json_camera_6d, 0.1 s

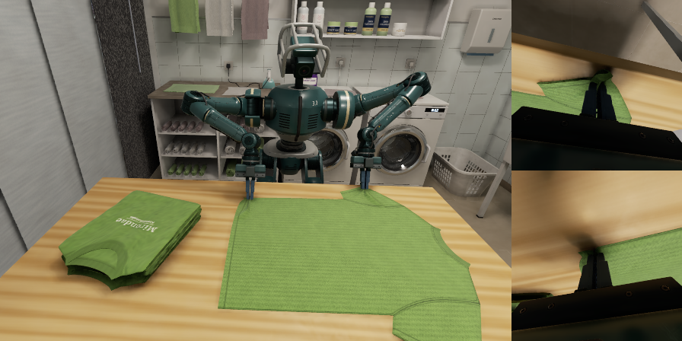R -22 98 1115, -3 100 4, 100 3 -2, 3. L 442 64 1196, -3 100 4, 100 3 -3, 4. Base. Camera 621, 2 -89 -46
{"right": {"position": [-0.022, 0.098, 1.115], "rotation": [0.018, -0.035, 0.999, 0.999, 0.031, -0.017], "gripper": 0.003}, "left": {"position": [0.442, 0.064, 1.196], "rotation": [0.028, -0.041, 0.999, 0.999, 0.034, -0.027], "gripper": 0.004}, "base": [0.000, 0.000, 0.000]}

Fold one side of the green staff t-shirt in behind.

{"right": {"position": [-0.022, 0.101, 1.118], "rotation": [0.020, -0.042, 0.999, 0.999, 0.029, -0.019], "gripper": 0.000}, "left": {"position": [0.443, 0.066, 1.198], "rotation": [0.028, -0.048, 0.998, 0.999, 0.033, -0.026], "gripper": 0.000}, "base": [0.000, 0.000, 0.000]}
